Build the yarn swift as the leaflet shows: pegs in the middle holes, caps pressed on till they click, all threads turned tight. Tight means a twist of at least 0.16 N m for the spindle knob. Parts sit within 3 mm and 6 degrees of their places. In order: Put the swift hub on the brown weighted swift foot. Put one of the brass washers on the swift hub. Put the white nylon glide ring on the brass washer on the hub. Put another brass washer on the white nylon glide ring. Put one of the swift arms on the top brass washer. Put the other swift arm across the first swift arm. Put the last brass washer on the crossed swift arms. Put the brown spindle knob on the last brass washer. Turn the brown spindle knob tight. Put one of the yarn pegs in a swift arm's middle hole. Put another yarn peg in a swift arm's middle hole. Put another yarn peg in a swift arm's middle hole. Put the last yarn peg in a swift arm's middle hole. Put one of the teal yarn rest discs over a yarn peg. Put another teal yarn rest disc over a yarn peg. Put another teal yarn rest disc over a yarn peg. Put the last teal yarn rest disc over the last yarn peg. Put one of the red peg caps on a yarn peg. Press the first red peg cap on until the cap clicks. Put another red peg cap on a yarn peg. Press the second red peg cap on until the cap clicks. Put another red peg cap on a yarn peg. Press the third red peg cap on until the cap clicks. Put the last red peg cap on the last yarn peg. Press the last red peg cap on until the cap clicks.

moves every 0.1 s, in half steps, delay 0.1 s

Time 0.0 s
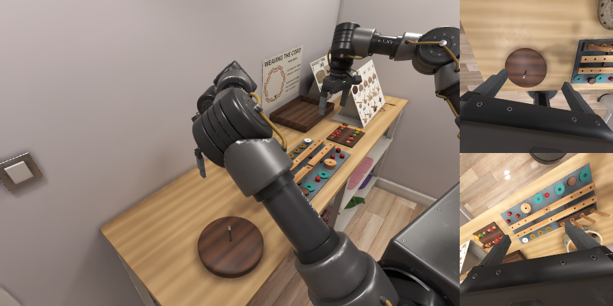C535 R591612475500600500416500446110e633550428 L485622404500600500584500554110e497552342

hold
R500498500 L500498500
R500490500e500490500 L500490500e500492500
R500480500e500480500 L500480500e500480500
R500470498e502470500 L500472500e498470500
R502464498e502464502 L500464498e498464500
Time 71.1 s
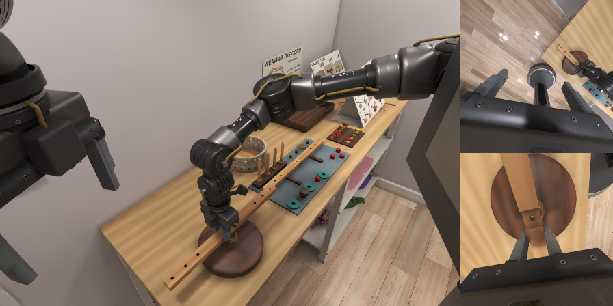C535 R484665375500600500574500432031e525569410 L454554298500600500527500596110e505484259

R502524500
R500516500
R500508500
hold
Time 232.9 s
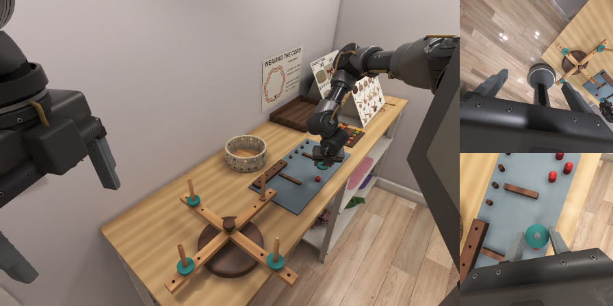C535 R585667463508587549599500484047e595566472 L455554298500600500527500596110e504484259

R411448455502468500500e370462473
R407450451502468500500e358452462
R412450445500468498500e358442444
R416452440500468498500e359438428
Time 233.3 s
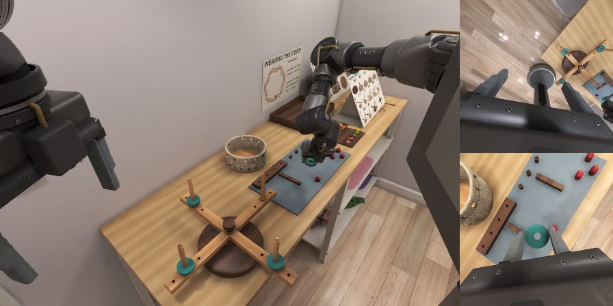C535 R567656454497587550600501506047e568557465 L454554298500600500527500596110e504484259

R420452436500466500500e375440423
R425452432500466500500e390442416
R427452431500466500500e402444413 Le498498498
R429452425500468500500e409444405
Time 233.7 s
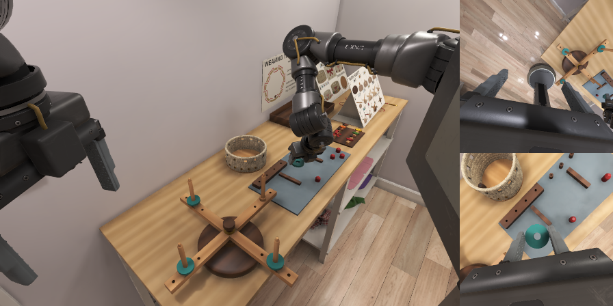C535 R551646440485587548596500530047e545544448 L454554298500600500527500596110e505484259

R434454421500468500500e425444406
R436454419500466500500e438446409
R440454419500466500500e450442410
R444456420500468500500e458438409
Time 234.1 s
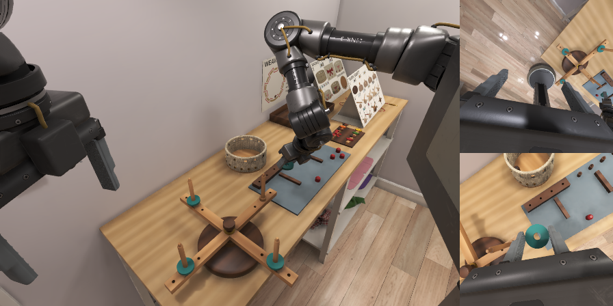C535 R537637424474586543586500551047e531533429 L454554298500600500527500596110e504484259

R449460422500470500500e470444422
R462468437500478500500
R475478456500484500500
R485488479
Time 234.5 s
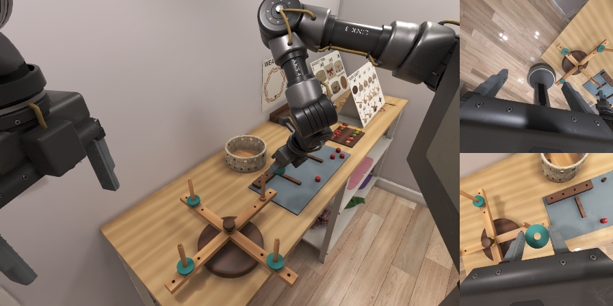C535 R528629410467586538575500566047e526524415 L454554298500600500527500596110e504484259

hold
hold
hold
hold
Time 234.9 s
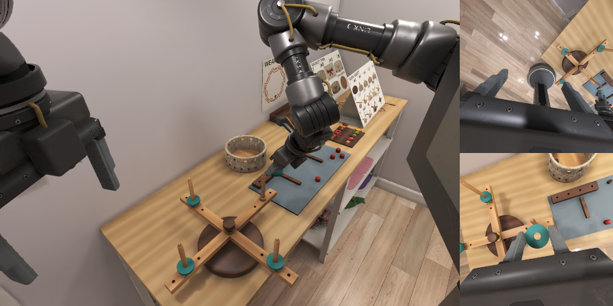C535 R527628408466586537573500568047e526523415 L454554298500600500527500596110e504484259

hold
R487506509
R474514520
R464520527
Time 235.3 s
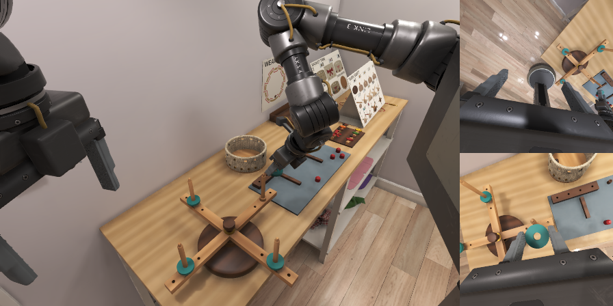C535 R525629409466586537574500568047e528524419 L454554297500600500527500596110e504484259

R462522529
R472524522
R487526509
R498524502
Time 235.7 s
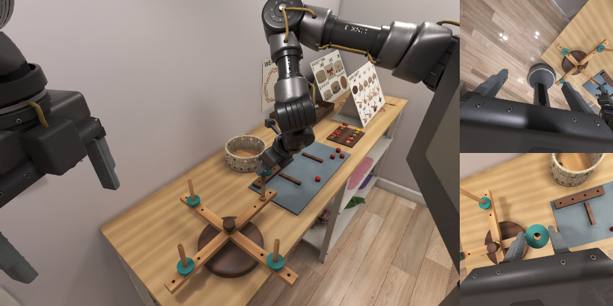C535 R519634414466587537574500568047e531529427 L454554298500600500527500596110e504484259

R498520498
R500516498
R500516500
R500516500
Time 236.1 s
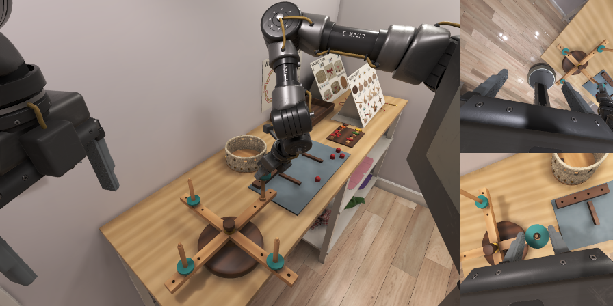C535 R519638414466586537573500568047e530533427 L454554298500600500527500596110e504484259

R500518500
hold
R500504500
hold
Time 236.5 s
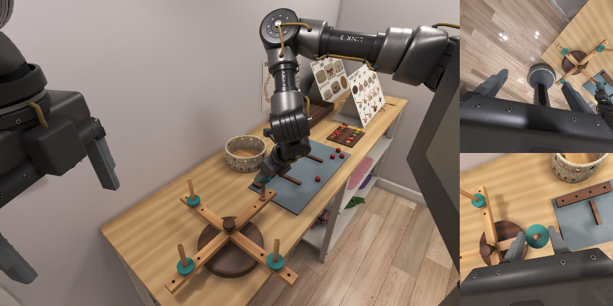C535 R518641414466586537573500568047e530535428 L454554298500600500527500596110e504484259

R502500500
hold
R500512500
R500532500e505538512
R500552500e505566518
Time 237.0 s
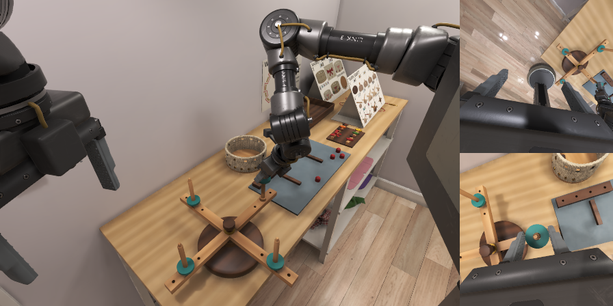C535 R519643414466586537573500568047e530538428 L454554298500600500527500596110e504483258

R500564500e505572514
R502568500e507572511
R500562500e513566519
R502550500e517558517
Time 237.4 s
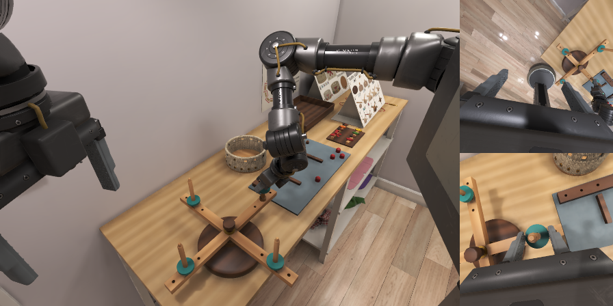C535 R518655414466586537574500568047e532553431 L454554298500600500527500596110e504484259

R502534500
R500518498
hold
R502502500
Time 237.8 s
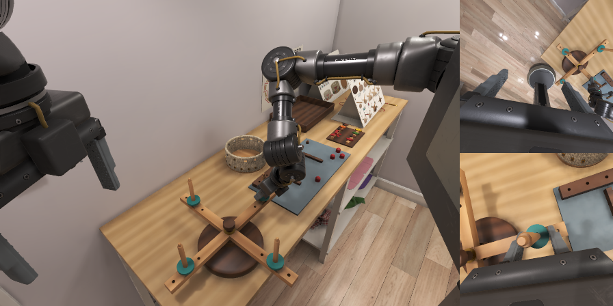C535 R519662414466586537574500568047e534558432 L454554298500600500527500596110e504484258

hold
hold
R500500500
R500500500500500500511
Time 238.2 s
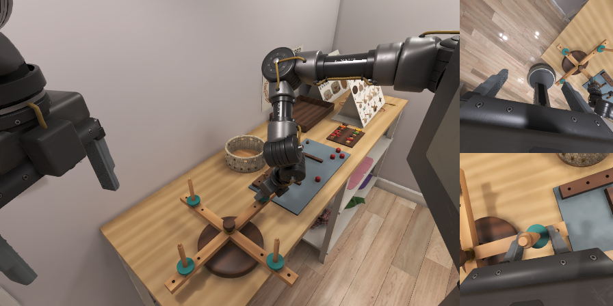C535 R519662414466586537573500568047e534558432 L454554298500600500527500596110e504484259

hold
hold
hold
R500496500
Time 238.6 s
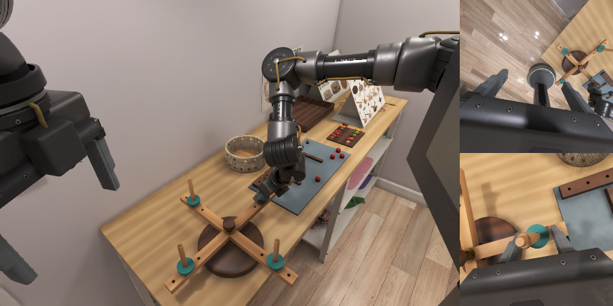C535 R519662414466586537573500568058e534558432 L454554298500600500527500596110e504484259

R500476500
R500452500
R500422500
R500400498e496412500
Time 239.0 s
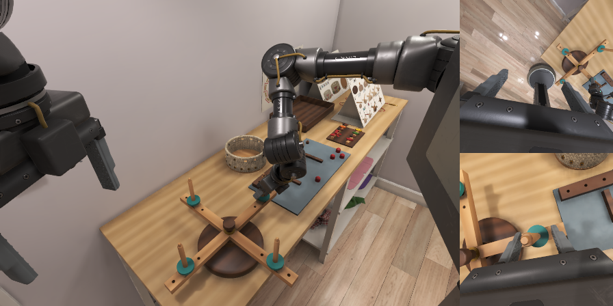C535 R519656414466586537573500568058e533551433 L454554298500600500527500596110e504484259

R500386498e493384489 Le500500500
R502388502500500498500e501374488
R517404519498500496500e527392514
R529420542496500496500
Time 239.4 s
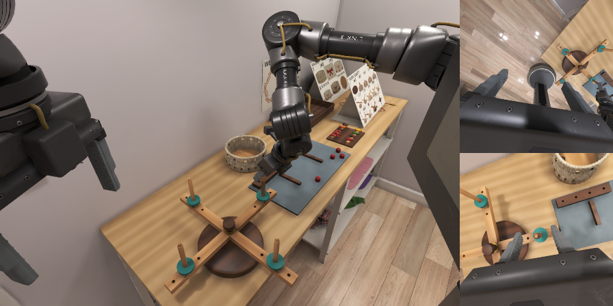C535 R519633414466587536573500568058e534528433 L454555298500600500527500596110e504484259

R550476564494500494500
R559528576492500493500e594536613
R564558579492500493500e602568612
R565564571492500493500e617580607
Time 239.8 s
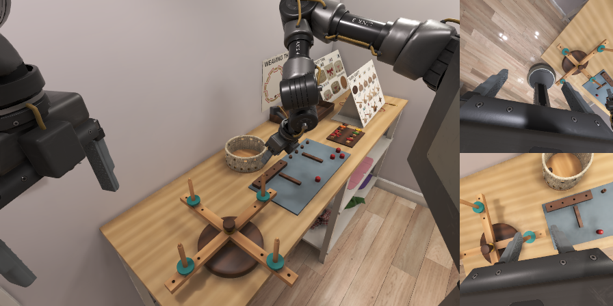C535 R529631427469589533573500568058e553531454 L455554298500600500527500596110e504484258

R570566563494500494500e637592598
R574566557494500494500e654596587
R580564554492500495500e668584566
R584564552492500495500e665566548 Le502500500
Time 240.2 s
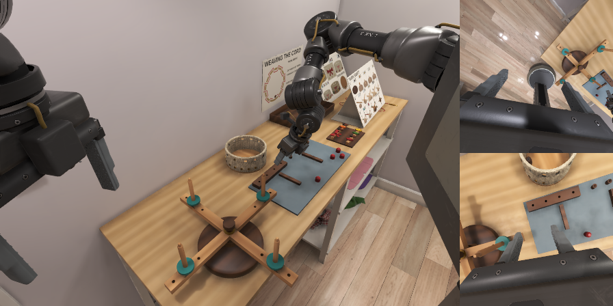C535 R543644440474592529573499568058e582549472 L454554298500600500527500596110e504484259

R587564548492500495500e654544529
R585560544494500496500
R590562537494500494500
R590560533492500493500
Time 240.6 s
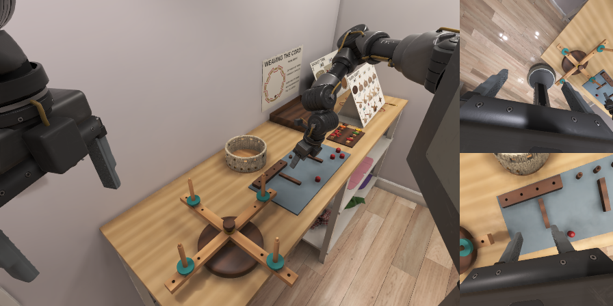C535 R561658450478594524573500568058e610555476 L455554298500600500527500596110e505484259

R590558531492500495500
R584554528494500498500
R569542523494498498500
R549530516496498498500
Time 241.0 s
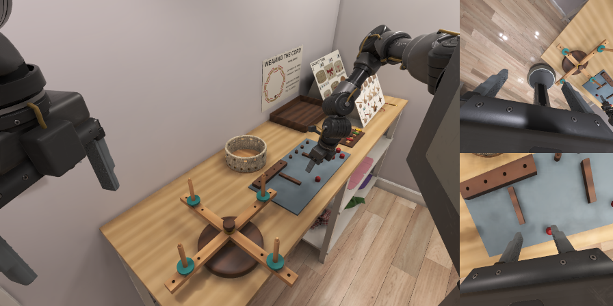C535 R579669457482596521573499568058e625556475 L454554298500600500527500596110e505484259

R524514506
hold
R498500498
hold
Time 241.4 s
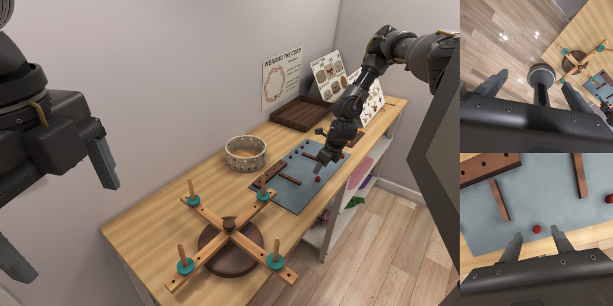C535 R583672458482597519573500568058e627555475 L454554298500600500527500596110e505484259

R500500500
hold
hold
R500520498500500500477
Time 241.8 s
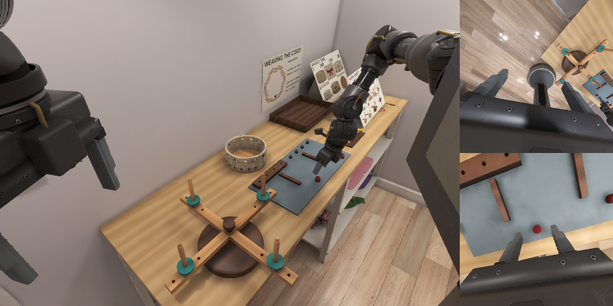C535 R583672458482597519573500568058e627556475 L454554298500600500527500596110e505484259

R500542498
R500556498e470538498
R500556500
R502544500
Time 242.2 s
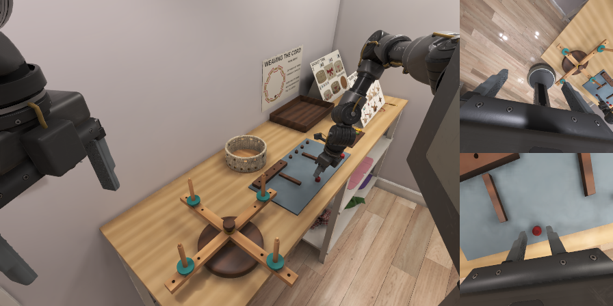C535 R583681458482597519573500568035e621562475 L454554298500600500527500596110e505484259

R500526500
R500512498
R500504498
hold
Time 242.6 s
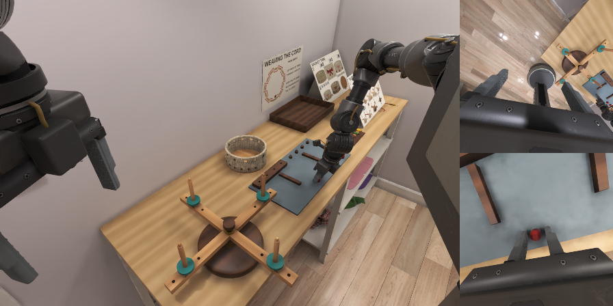C535 R583686458482597519573500568035e619565474 L454554298500600500527500596110e504484259

hold
hold
R500500500500500500465
hold
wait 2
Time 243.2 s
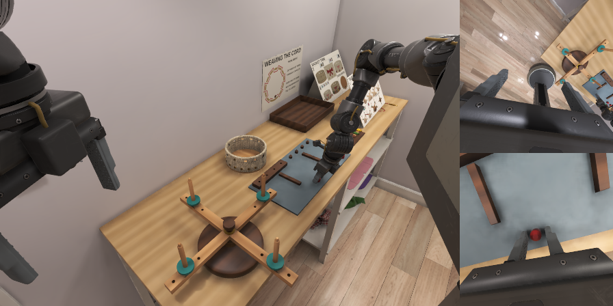C535 R583686458482597519573500568025e619565474 L454554298500600500527500596110e504484259

hold
hold
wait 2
R498478500
R494454498
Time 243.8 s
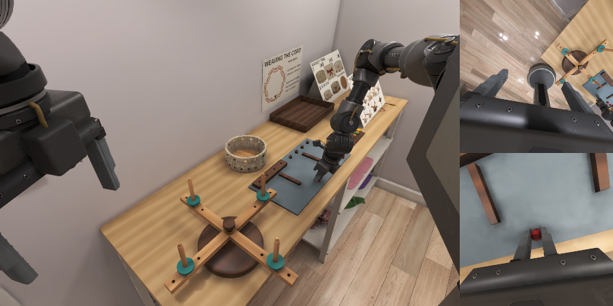C535 R583686458482597519573500568021e620564474 L454554298500600500527500596110e505484259

R478430492
R461418483500498500500
R438422475500494498500
R420434470500492498500
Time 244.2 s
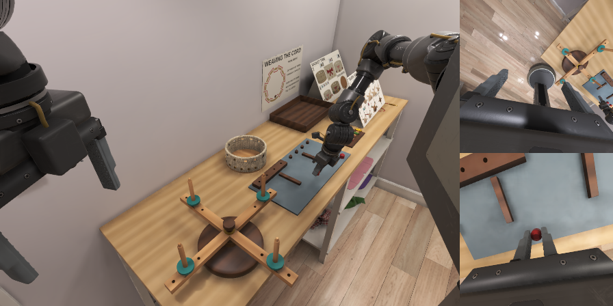C535 R578671456482596519572500569021e623557475 L455554298500600500527500596110e504484259

R404448465500492498500
R398458463500492500500
R397464460500492500500e388504494
R399466461500492500500
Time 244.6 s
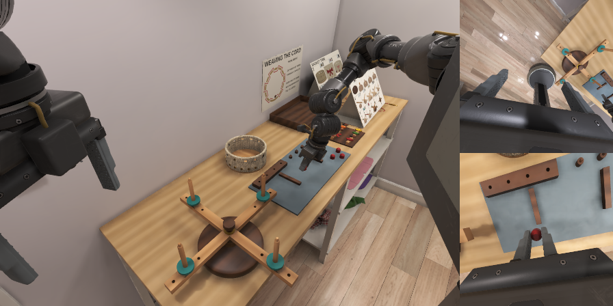C535 R559661448481597517568500573021e605559475 L454554298500600500527500596110e504484259

R397464460502492498500
R399466459500492498500
R397466460500492500500
R397468460500492500500
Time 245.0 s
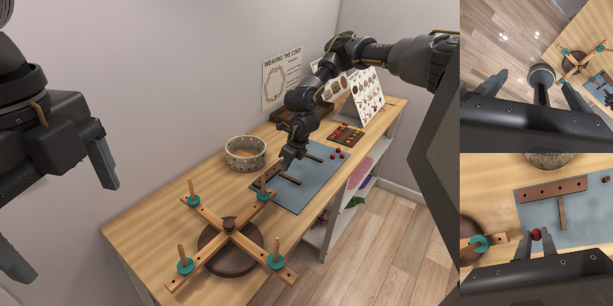C535 R538654440480597516564500577021e583558471 L454554298500600500527500596110e504484259

R399466461502492500500
R399466461502492500500
R399466461500492500500e417478460
R399466461500492500500e419476454
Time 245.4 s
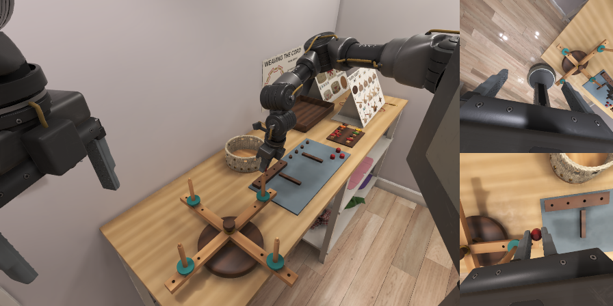C535 R517647432480597516559499581021e564555463 L454554298500600500527500596110e504484259

R397464458500492502500e422478448
R399466461500492502500e428480447
R397466460500492502500
R399466461500492500500
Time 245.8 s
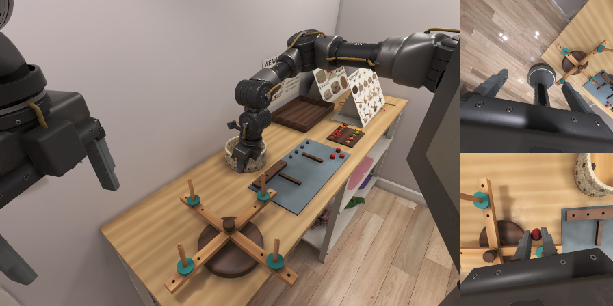C535 R496640424478597514554500584021e549550452 L454554298500600500527500596110e504483258

R401466461500492500500
R401466461500492502500
R401466461502492502500
R408468465502492502500
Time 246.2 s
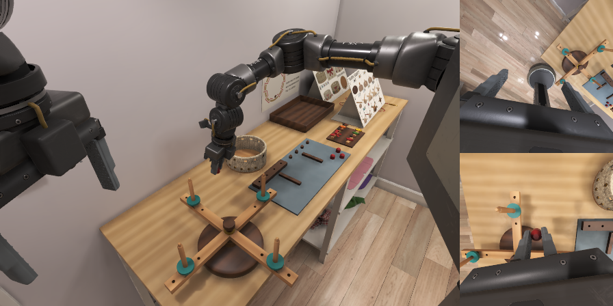C535 R475633416478597513550500587021e536547437 L454554298500600500527500596110e504483258

R428474473500494502500
R449482480500496502500
R475492490
R492496497500498500500
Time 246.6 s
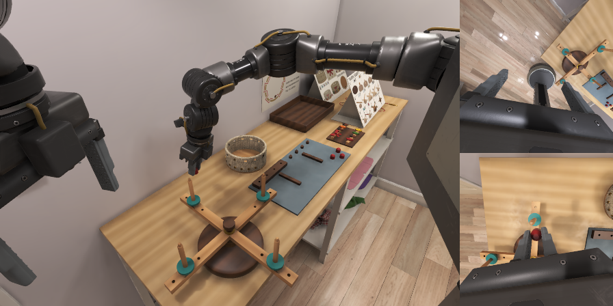C535 R461629410477597512546500589021e529545427 L454554298500600500527500596110e504483258

hold
hold
hold
hold
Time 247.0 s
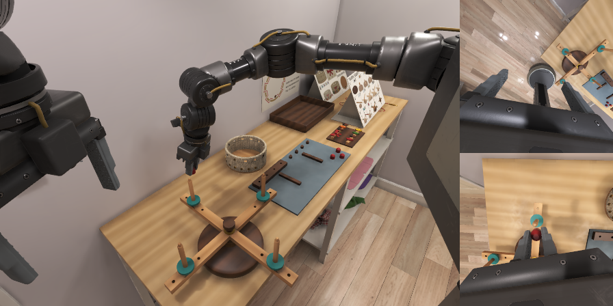C535 R461628410477597512545500589021e529545427 L454554298500600500527500596110e504483258

R492510501
R486518505
R483522507
R486520505
